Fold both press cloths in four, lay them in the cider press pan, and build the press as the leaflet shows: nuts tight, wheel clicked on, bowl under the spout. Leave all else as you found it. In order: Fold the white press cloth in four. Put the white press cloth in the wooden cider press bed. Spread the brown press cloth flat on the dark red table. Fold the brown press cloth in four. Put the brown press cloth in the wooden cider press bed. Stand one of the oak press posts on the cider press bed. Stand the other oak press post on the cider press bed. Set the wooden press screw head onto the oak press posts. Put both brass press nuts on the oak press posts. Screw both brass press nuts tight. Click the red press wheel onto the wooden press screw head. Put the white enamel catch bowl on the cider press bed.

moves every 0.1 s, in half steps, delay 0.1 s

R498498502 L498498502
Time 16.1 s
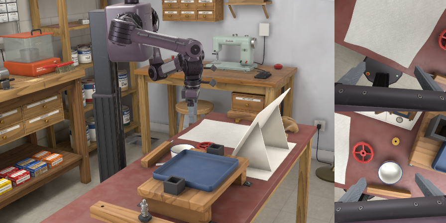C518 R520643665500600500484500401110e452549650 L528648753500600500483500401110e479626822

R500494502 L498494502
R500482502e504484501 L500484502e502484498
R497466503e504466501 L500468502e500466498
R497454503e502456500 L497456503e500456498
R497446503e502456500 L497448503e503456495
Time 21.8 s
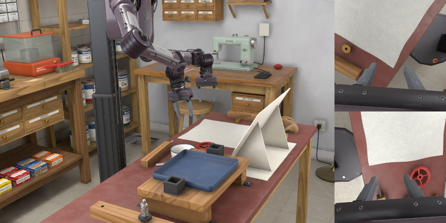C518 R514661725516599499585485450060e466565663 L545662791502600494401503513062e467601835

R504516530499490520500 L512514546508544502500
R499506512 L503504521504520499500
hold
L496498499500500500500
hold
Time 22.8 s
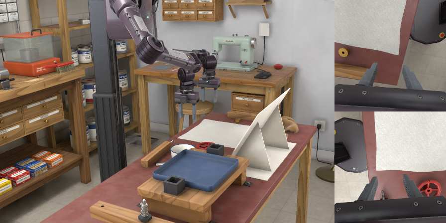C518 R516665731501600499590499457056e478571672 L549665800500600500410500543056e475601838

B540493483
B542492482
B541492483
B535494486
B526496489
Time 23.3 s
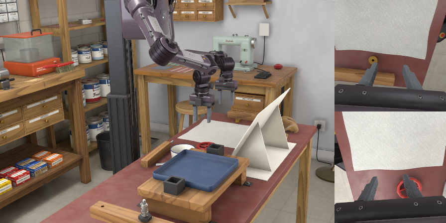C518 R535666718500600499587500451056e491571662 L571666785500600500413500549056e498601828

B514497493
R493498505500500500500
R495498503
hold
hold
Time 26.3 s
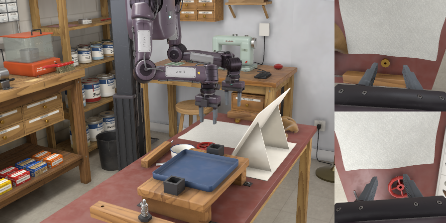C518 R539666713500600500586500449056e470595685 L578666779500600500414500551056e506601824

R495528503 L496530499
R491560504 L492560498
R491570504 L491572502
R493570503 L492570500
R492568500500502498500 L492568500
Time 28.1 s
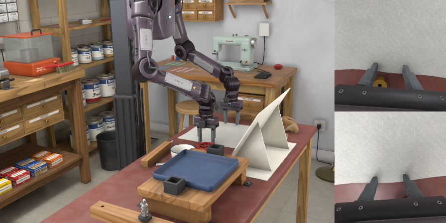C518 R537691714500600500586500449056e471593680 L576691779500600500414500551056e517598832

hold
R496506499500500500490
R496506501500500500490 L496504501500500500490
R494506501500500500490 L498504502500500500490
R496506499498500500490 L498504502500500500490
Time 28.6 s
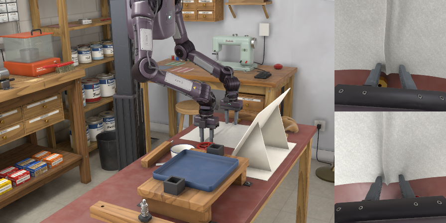C518 R537691714500600501586500449037e471593680 L575691778500600500414500551038e517598832

R496506499498500502490 L498504502500500500490
R496506499500500502490 L496504501500500500490
R496506499500500500491 L496504501500500500490
R496506499500500500491 L497504503500500500491
R497506497500500500495 L497504503500500502491
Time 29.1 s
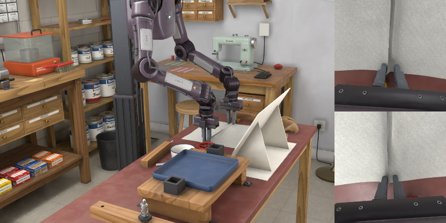C518 R537691715500600500586500449010e471593680 L575691778501600500414500551017e517598832

R497506497500500500495 L498504502500500502495
L498504502500500500500
hold
hold
R497506497498500500490
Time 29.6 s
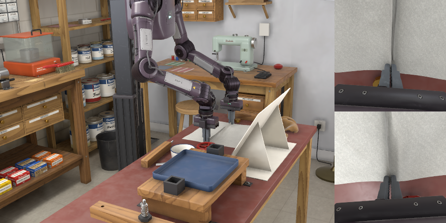C518 R537691715500600501586500449004e471593679 L575691779500600500414500551002e517598832

hold
hold
R497506497500502502500
hold
hold
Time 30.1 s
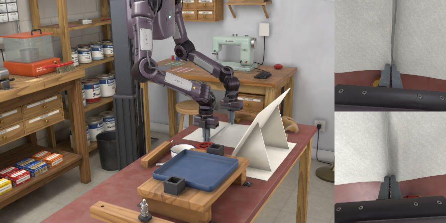C518 R537691715500600500586500449002e471593680 L575691779500600500414500551002e517598832

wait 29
R504468491497504495500 L511466486497504495500
R512430484494508492500 L527430471495508493500
R515412481494510490500 L535414463494510490500
R515414479494512490500 L538416461494512490500
R521420478494512492500 L542420458494512490500
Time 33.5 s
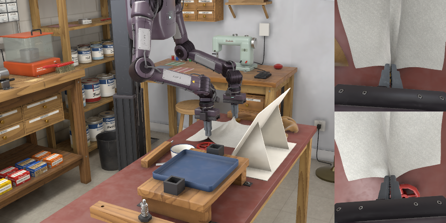C518 R540679712505600497583494445002e466592677 L581679773505600496417506555002e517598831

R526426477492512492500 L548424453492512492500
R529426474492512492500 L550426450492512492500e523496454
R529426474492512492500e501528568 L548428450494512490500
R529428472492512492500e498536600 L546430451494512490500
R524434475492512492500e501530603 L546432453492512492500
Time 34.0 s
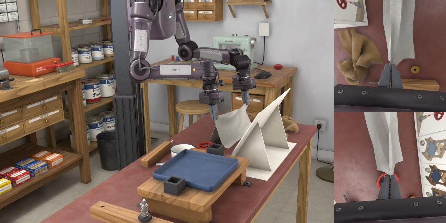C518 R547658705513599490575483436002e464596686 L594658760513599489425517564002e522597821

R517462481493512494500e503512542 L537462465493508494500
R509496490495508497500e500494471 L521498480497506495500
R495530505e495480423 L500532500
R479554520502500500500e494474410 L480554518502502500500
R464560533505500503500e491476432 L463560535503500505500
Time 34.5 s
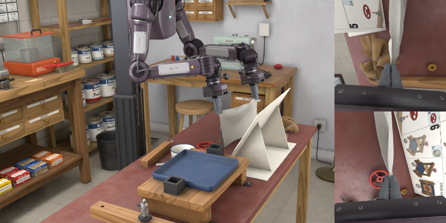C518 R551652701516597483569477432002e463597691 L602652752517597484431523568002e528595818

R453556543507500506500e490482461 L455554545505500505500
R452552549509500506500e493488478 L452552549506500508500
R454552549508500508500e497492487 L454554547508500508500
R454554547508500508500e499496496 L455554545508500508500
R455554545510500509500e498500498 L455554543508500508500
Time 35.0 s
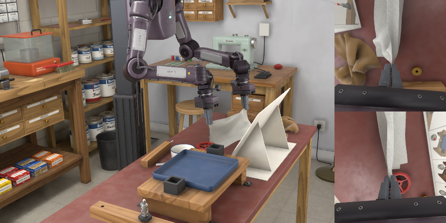C518 R539668712510599489570485430002e461592680 L590668763511599490430515570002e523597826

R453554545510500509500 L455554545508500508500
R455552545508500508500 L453552545508500508500
R455552545508500508500 L452552547508500508500
R457548544509500506500 L457548544506500508500
R463538537505500503500 L463538537505500505500
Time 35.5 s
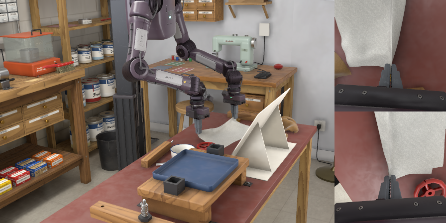C518 R527683724502600498571497430002e461593680 L578683775503600498429504570002e518598833

R471526528502500502512 L471526526502500502512
R484512515 L482514516
R495502505
hold
hold
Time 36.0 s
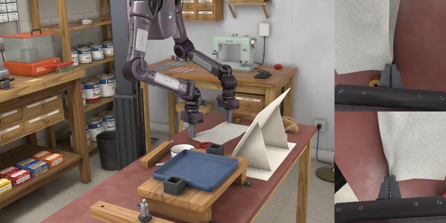C518 R521690730500600500571500430002e461593681 L572690782500600500429500570002e516597837

hold
R495498503 L497498503
R484496517 L484496515
R471490528 L469488528
R473464527 L469464526
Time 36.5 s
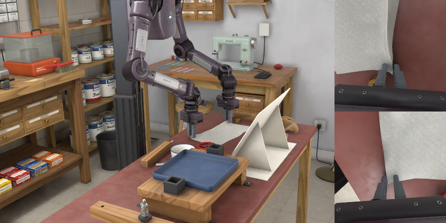C518 R520690731500600500571500430014e460593681 L571690783500600500429500570014e515597838

R488440518500496500507 L474442517500496500506
R524446495500480500500 L474446504500478500500
R558464478500460500515 L471462491500460500514
R586478466500446500500 L468476480502448500500
R595484462500442500508 L464484477502442502508
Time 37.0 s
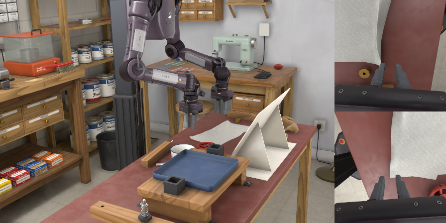C518 R523678733500600500581500442029e459594684 L563678786501600499419501558028e502598841

R594486464500442500500 L465488475500440500500
R589488471500442500507 L465490472500442500508
R580490483500442500500 L467492466500442500500
R571492496500440500508 L470494460500440500508
R562496508498440500500 L473498457500442500500
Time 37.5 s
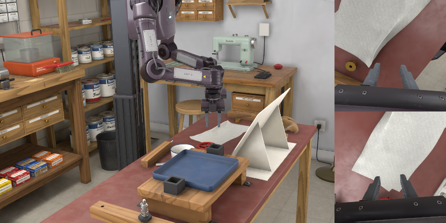C518 R548675725500600501600500495044e481595686 L554675778500600500400500505044e492599838

R553500518498442500508 L476500453500442500508
R548502525500442500500 L479502448500442500500
R545502529500442500508 L478504446500442500508
R545504529500442498500 L479504446500440498500
R541502528500446498500 L481502448500444498500
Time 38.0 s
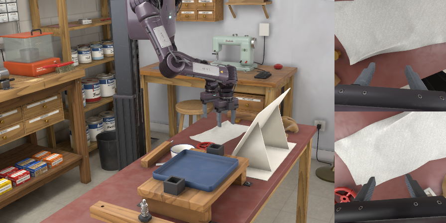C518 R563675730500600500587501550068e501590688 L548675764500600500413500450068e492600833

R523500516500466500500 L486500470500468500500
R507498506 L494500490
L498500500498500500500
hold
L498498502
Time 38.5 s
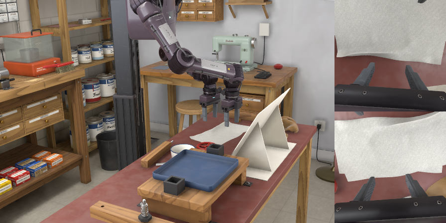C518 R569676733500600500570500571068e508587691 L545676757500600500430500429068e494600829

hold
hold
hold
R496498501
hold
hold
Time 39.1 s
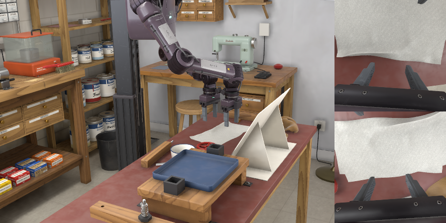C518 R569676733500600500571500571068e508587691 L545676757500600500429500429068e494600830

L498498502
hold
R504512501500498500500 L500514498500498500500
R511538498500496500500 L505540495500496500500
R513554497500494500500 L508554494500494500500
R513554497500494498500 L510554494500494500500
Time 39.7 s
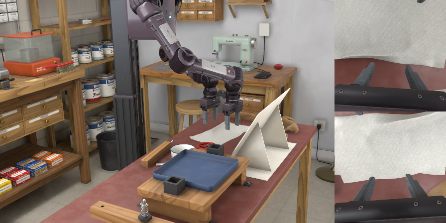C518 R571682733499600500569500572068e510587692 L546682757500600500431500428068e495601828

R509544498500496498500 L505544495
R502532500 L502530498
R498518500 L498518500
R498506502
hold
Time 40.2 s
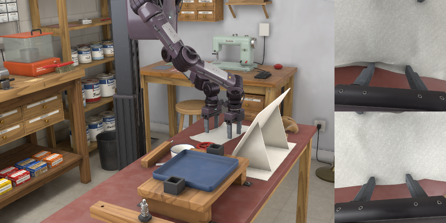C518 R573691733500600500567500574068e513586697 L547691756500600500432500426068e498601823

L498502502
hold
R498500500
R498502500 L500502502
R498502500500500500490 L500504502500500500490
R498502500500500500490 L498504500500498500490
R498502500500500500490 L498504502500500500490
L500504502500500500490
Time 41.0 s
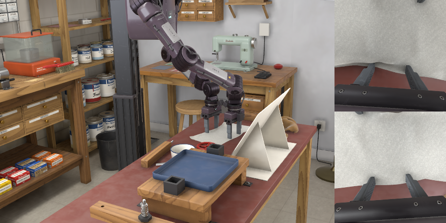C518 R573691733500600500567500574068e513586698 L547691756500600500433500426066e498601823

L500504502500500500490
R498502500500500500490 L498504502500500500490
R498502500500500500490 L498504502500500500490
R498502500500500500490
R498502500500500500490
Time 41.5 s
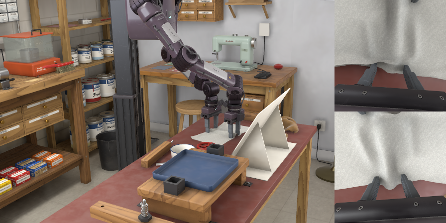C518 R573691733500600500567500574048e513586698 L547691755500600499433500426059e498601823

R498502500500500500490
R498502500500500500490
R496502499498502500490 L497504503502500500490
R496502499498502500490 L497504503502500500490
R496502499500500500490 L499504504500500500490
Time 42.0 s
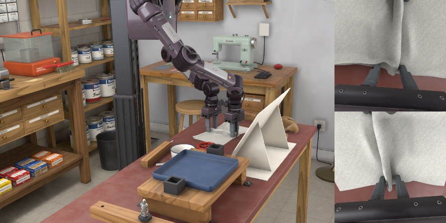C518 R573691733500600500567500574019e513586698 L547691755500600500433500426043e498601823

R496502499500500500490 L499504504500500500490
R498502500500500500495 L497504503500500500490
L498504502502500500490
R498502500 L498504502502500500490
L498504502500500500490
